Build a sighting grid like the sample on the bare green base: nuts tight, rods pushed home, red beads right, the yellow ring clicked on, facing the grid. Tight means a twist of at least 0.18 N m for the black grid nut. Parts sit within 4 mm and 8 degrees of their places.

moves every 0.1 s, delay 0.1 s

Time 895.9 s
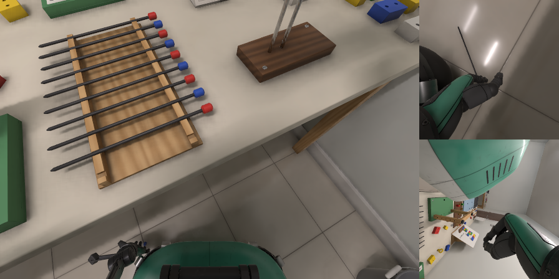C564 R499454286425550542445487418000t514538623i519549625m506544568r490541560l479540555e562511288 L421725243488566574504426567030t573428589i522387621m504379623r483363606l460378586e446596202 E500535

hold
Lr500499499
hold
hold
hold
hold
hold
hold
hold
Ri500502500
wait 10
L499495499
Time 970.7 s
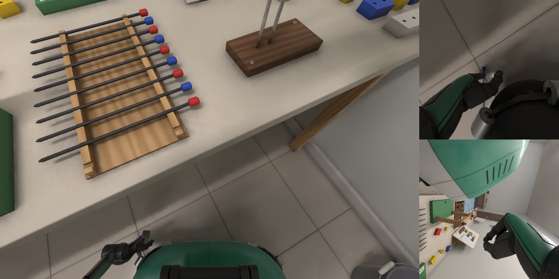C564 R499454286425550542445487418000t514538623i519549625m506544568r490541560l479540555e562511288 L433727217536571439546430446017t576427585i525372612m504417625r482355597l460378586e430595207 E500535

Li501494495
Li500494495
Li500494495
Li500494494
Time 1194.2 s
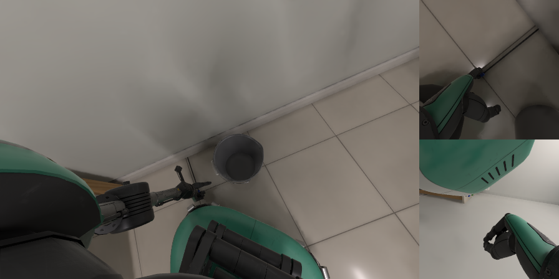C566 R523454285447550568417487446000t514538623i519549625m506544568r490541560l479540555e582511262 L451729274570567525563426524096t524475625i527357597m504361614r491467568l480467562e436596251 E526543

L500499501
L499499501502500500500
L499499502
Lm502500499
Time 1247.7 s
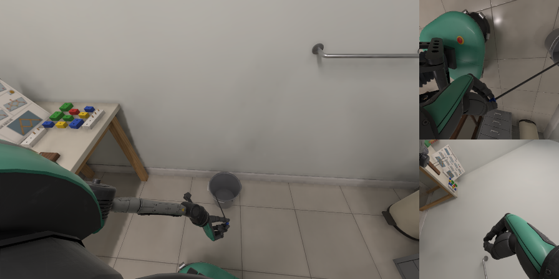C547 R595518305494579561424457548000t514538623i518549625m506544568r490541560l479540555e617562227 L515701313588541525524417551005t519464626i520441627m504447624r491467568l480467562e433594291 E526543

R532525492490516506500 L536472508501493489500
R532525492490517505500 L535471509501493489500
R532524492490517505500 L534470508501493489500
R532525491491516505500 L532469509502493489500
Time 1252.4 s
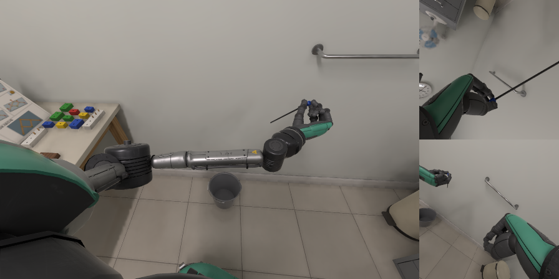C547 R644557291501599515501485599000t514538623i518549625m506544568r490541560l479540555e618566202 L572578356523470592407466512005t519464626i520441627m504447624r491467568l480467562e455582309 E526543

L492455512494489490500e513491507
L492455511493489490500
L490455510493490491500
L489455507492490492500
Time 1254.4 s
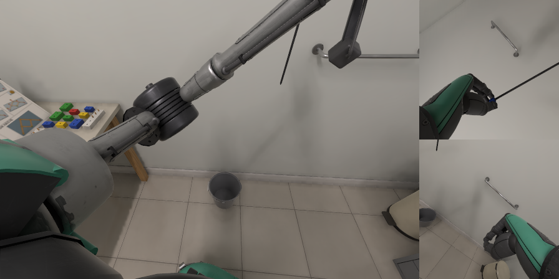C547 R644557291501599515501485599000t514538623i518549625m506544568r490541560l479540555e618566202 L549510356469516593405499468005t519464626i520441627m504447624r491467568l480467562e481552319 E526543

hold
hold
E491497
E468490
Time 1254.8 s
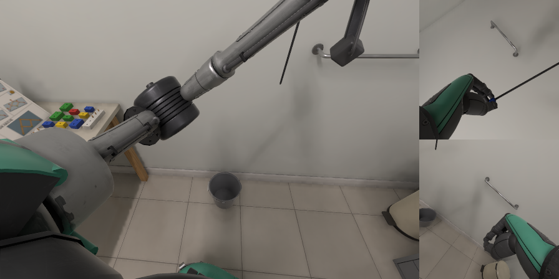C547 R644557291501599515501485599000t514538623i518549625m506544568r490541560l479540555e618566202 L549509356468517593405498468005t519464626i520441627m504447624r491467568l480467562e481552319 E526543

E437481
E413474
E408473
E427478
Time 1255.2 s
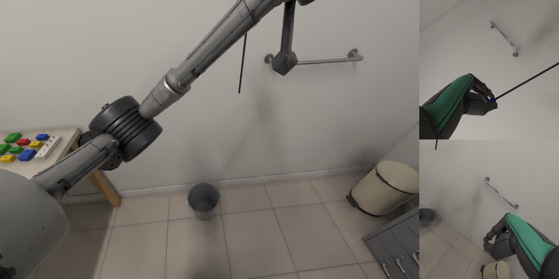C543 R625558323497599515477485596000t514538623i518549625m506544568r490541560l479540555e622567230 L517511363446517583416498446005t519464626i520441627m504447624r491467568l480467562e460553311 E512539

hold
hold
hold
hold
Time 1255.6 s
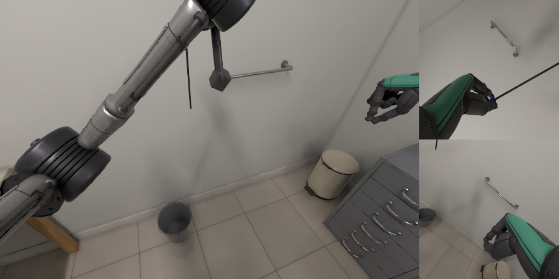C540 R604559345494599514458485590000t514538623i518549625m506544568r490541560l479540555e619568253 L491512362431517570428498430005t519464626i520441627m504447624r491467568l480467562e445554300 E500535

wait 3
B500500501
B500500505
B501500512
B501500518
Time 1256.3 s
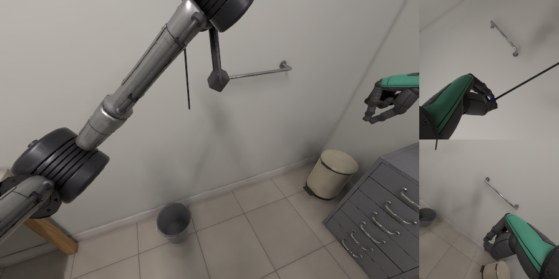C540 R604559345494599514458485589000t514538623i518549625m506544568r490541560l479540555e619568253 L490512362431517570429498430005t519464626i520441627m504447624r491467568l480467562e445554300 E500535

B501500524
B500500530
B501500536
B501500542
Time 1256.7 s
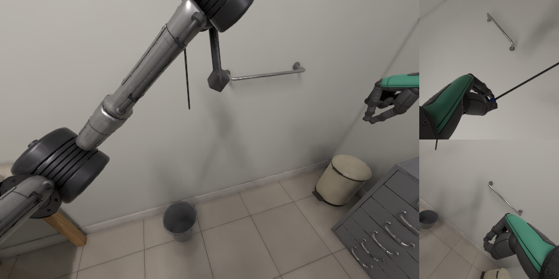C540 R604559345494599514458485589000t514538623i518549625m506544568r490541560l479540555e619568253 L490512362431517570429498430005t519464626i520441627m504447624r491467568l480467562e445554300 E500535

B501500547
B501500553
B502500558
B502500563
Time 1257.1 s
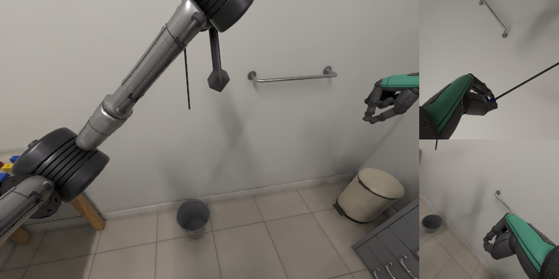C540 R604559345494599514458485589000t514538623i518549625m506544568r490541560l479540555e619568253 L490512362431517570429498430005t519464626i520441627m504447624r491467568l480467562e445554300 E500535

B501501567
B501501571
B502500574
B502500578
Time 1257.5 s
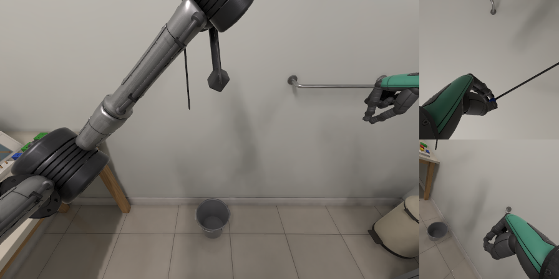C540 R604559345494599514458485589000t514538623i518549625m506544568r490541560l479540555e619568253 L490512362431517570429498430005t519464626i520441627m504447624r491467568l480467562e444554300 E500535

B502500581
B502500584
B502500586
Ri499502500 B502500588
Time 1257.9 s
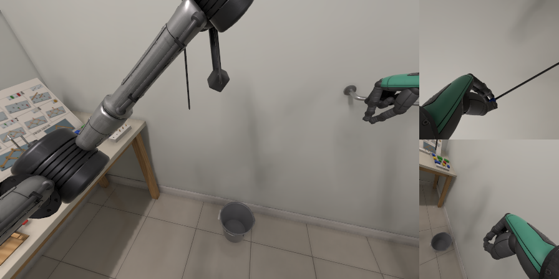C540 R604559345494599514458485589000t514538623i518549625m506544568r490541560l479540555e619568253 L490512362431517570429498430005t519464626i520441627m504447624r491467568l480467562e444554300 E500535

B502500589
B503500590
Ri500502500 B503500591
Ri500502500 B502500591
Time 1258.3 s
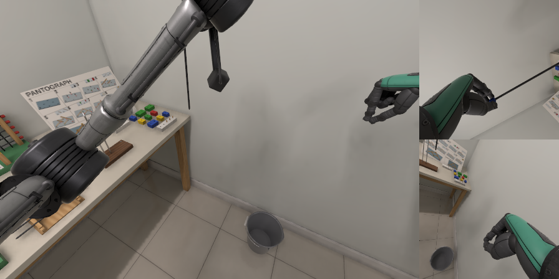C540 R604559345494599514458485589000t514538623i518549625m506544568r490541560l479540555e619568253 L490512362431517570429498430005t519464626i520441627m504447624r491467568l480467562e445554300 E500535

Ri500502500 B502500591
Ri500502500 B502500590
Ri500502500 B502500588
Ri500502500 B502501586
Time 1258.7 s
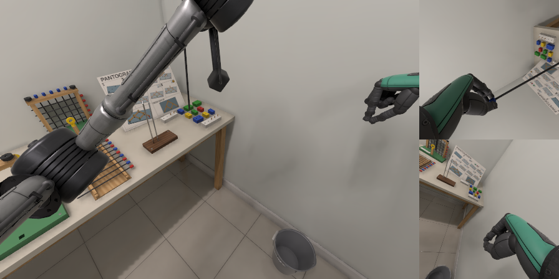C540 R604559345494599514458485589000t514538623i518549625m506544568r490541560l479540555e619568253 L490512362431517570429498430005t519464626i520441627m504447624r491467568l480467562e445554300 E500535

Ri500502500 B502501585
Ri500502500 B502500582
Ri500502500 B502500579
Ri500502500 B502500576
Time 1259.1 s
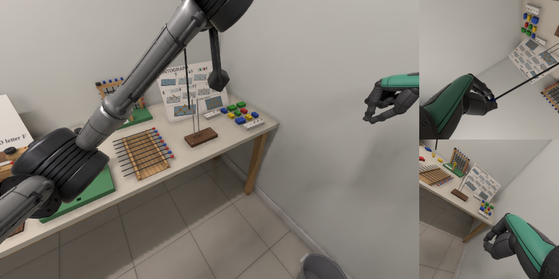C540 R604559345494599514458485589000t514538623i518549625m506544568r490541560l479540555e619568253 L490512362431517570429498430005t519464626i520441627m504447624r491467568l480467562e445554299 E500535

Ri500502500 B502500572
Ri500502500 B502500568
Ri500502500 B502500563
Ri500502500 B501500559
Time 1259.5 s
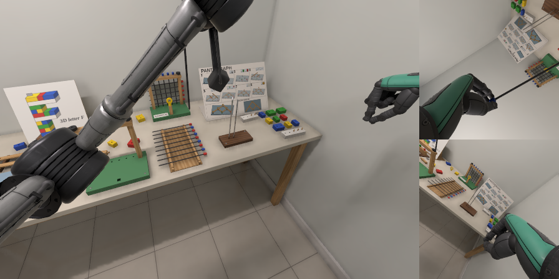C540 R604559345494599514458485589000t514538623i518549625m506544568r490541560l479540555e619568253 L490512362431517570429498430005t519464626i520441627m504447624r491467568l480467562e445554300 E500535

Ri500502500 B501500554
Ri500502500 B501500549
B501500543
B501500537
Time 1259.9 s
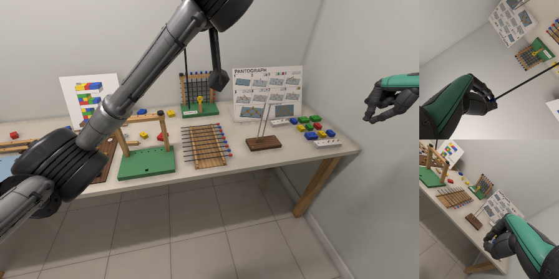C540 R604559345494599514458485589000t514538623i518549625m506544568r490541560l479540555e619568253 L490512362431517570429498430005t519464626i520441627m504447624r491467568l480467562e445554300 E500535

B501500532
B501500526
B500500520
B500500513
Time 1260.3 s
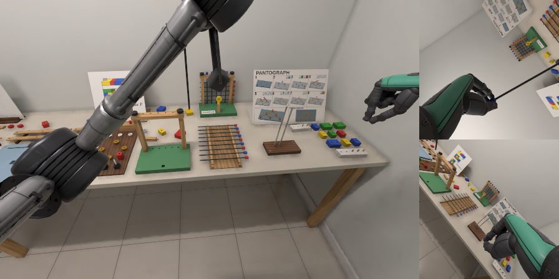C540 R604559345494599514458485589000t514538623i518549625m506544568r490541560l479540555e619568253 L490512362431517570429498430005t519464626i520441627m504447624r491467568l480467562e445554300 E500535

B500500507
B502499504
B507497510
B513493520
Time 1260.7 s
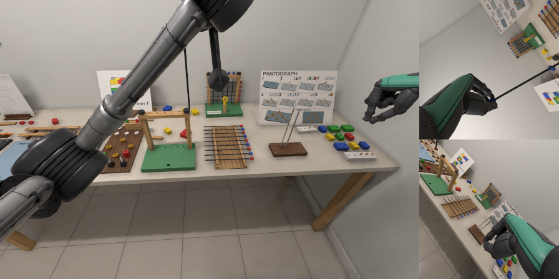C540 R604559345494599514458485589000t514538623i518549625m506544568r490541560l479540555e619568254 L490512362431517570429498430005t519464626i520441627m504447624r491467568l480467562e445554300 E500535

B520490531
B527487540
B533485549
B537483555
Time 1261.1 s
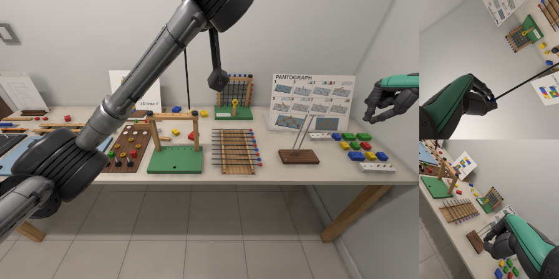C540 R604559345494599515458484589000t514538623i518549625m506544568r490541560l479540555e619569254 L490511362431517570429498430005t519464626i520441627m504447624r491467568l480467562e445554300 E500535

B539482560
B541482563
B542481564
B542481563
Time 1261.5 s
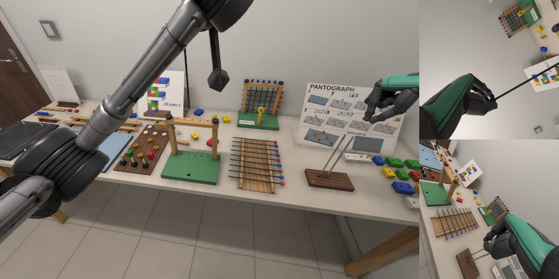C540 R604559345494599514458485589000t514538623i518549625m506544568r490541560l479540555e619568253 L490512362431517570429498430005t519464626i520441627m504447624r491467568l480467562e444554300 E500535

B540482561
B537484556
B532485550
B527487542
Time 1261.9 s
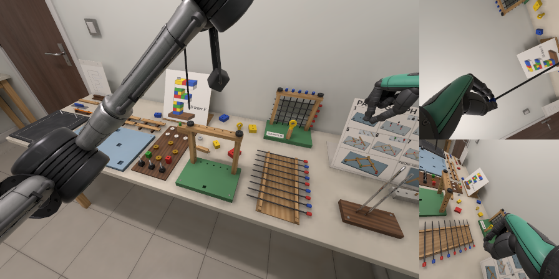C540 R604560345494599514458485589000t514538623i518549625m506544568r490541560l479540555e619568253 L490512362431517570429498430005t519464626i520441627m504447624r491467568l480467562e444554299 E500535

B521490533
B515493522
B508496512
hold
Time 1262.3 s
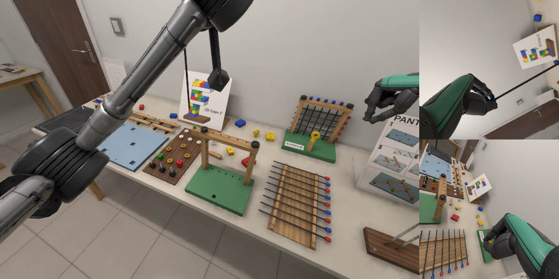C540 R604559345494599514458485589000t514538623i518549625m506544568r490541560l479540555e619568253 L490512362431517570429498430005t519464626i520441627m504447624r491467568l480467562e444554299 E500535

L499498497
hold
hold
hold
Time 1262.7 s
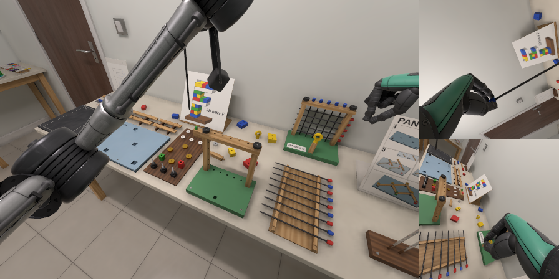C540 R604559345494599514458485589000t514538623i518549625m506544568r490541560l479540555e619568254 L490511362431517570429498430005t519464626i520441627m504447624r491467568l480467562e445554300 E500535

hold
hold
hold
R498501499 L501501500
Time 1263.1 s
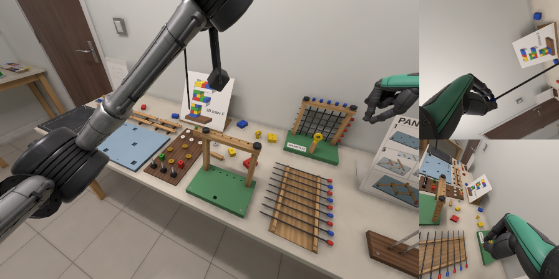C540 R604559345494599514458485589000t514538623i518549625m506544568r490541560l479540555e619568253 L490512362431517570429498430005t519464626i520441627m504447624r491467568l480467562e445554299 E500535

R490510496503500501500 L509509504
R481522493507500503500 L518518509499501500500
R473532489510501505500 L527527513
R468538487511501505500 L532532515499501499500
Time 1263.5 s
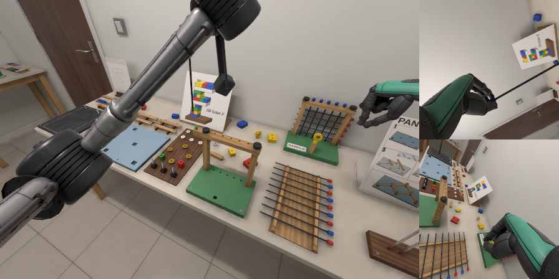C540 R600563344492598519458480588000t514538623i518549625m506544568r490541560l479540555e618574250 L494515364431517570428498430005t519464626i520441627m504447624r491467568l480467562e447555299 E500535

R464541486512501505500 L533535516498501499500
R463541486512501506500 L530535514
R463541485513501506500 L520530509499502500500
R464541485513501506500 L510523504
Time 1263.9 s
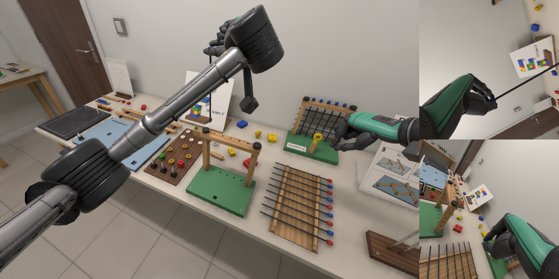C540 R585580339486593535462462584000t514538623i518549625m506544568r490541560l479540555e606592234 L506529370432520570428497431005t519464626i520441627m504447624r491467568l480467562e454559298 E500535

R463542486512501505500 L502515501
R463541486512501505500e451517454 L500507501
R463542486513501506500 L500503500
R464542486513501506500 L500502500
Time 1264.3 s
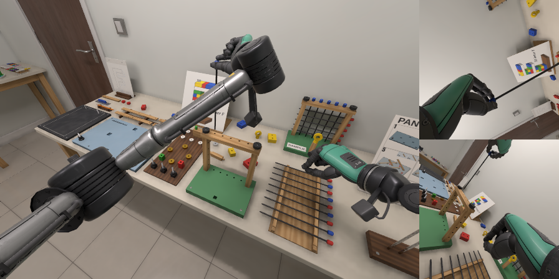C540 R571596334480584551466445577000t514538623i518549625m506544568r490541560l479540555e587602215 L509536372433520571427496432005t519464626i520441627m504447624r491467568l480467562e454562297 E500535

R464542487512501506500
R466538487512501505500
R471533489510501504500
R479526492508501503500e505494488
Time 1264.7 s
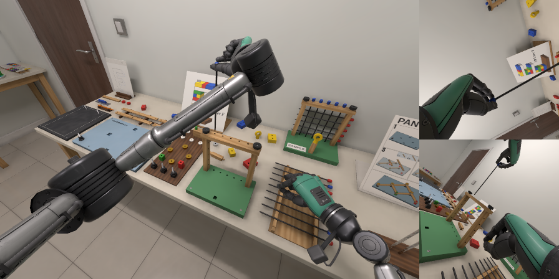C540 R556613329474571565472430566000t514538623i518549625m506544568r490541560l479540555e575601199 L509537372433520571427496432005t519464626i520441627m504447624r491467568l480467562e454562297 E500535

R489515496e507497496
Re504499499
hold
R500499500
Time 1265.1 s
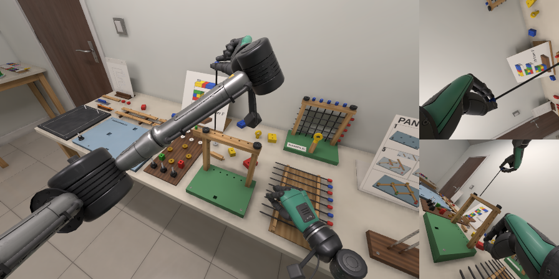C540 R550620327473566570475425561000t514538623i518549625m506544568r490541560l479540555e576599196 L509537371433520571427496432005t519464626i520441627m504447624r491467568l480467562e454562297 E500535

hold
L500501500
L500503500
L500505500
L500505500
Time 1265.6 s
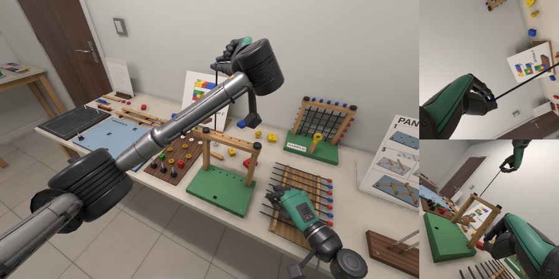C540 R550620327473566570475425561000t514538623i518549625m506544568r490541560l479540555e576599196 L509537372433520571427496432005t519464626i520441627m504447624r491467568l480467562e454563297 E500535

L500504499
L500503499
L500503500
L500503500
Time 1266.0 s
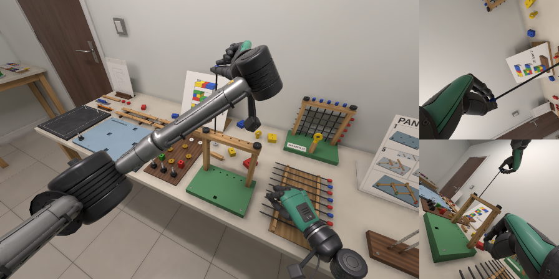C540 R550620327473566570475425561000t514538623i518549625m506544568r490541560l479540555e576599196 L509539371433520571427496432005t519464626i520441627m504447624r491467568l480467562e454564296 E500535

L500503500
Ri499502500 L500502500
L500502500
hold
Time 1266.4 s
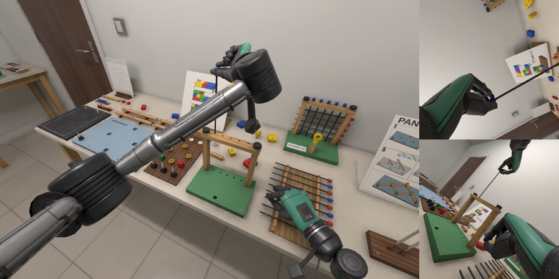C540 R550620327473566570475425561000t514538623i518549625m506544568r490541560l479540555e576599196 L509540371433520571427496432005t519464626i520441627m504447624r491467568l480467562e454564296 E500535

hold
hold
L500508500
L500518500
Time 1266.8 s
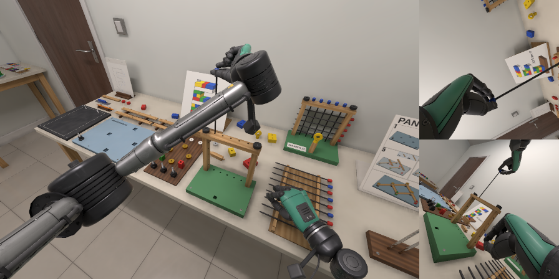C540 R550620327473566570475425561000t514538623i518549625m506544568r490541560l479540555e576599196 L509541371433520571427497432005t519464626i520441627m504447624r491467568l480467562e454564296 E500535

L499531500
Ri500502500 L499541499
Ri500502500 L499549500
Ri500502500 L500551500e491518490
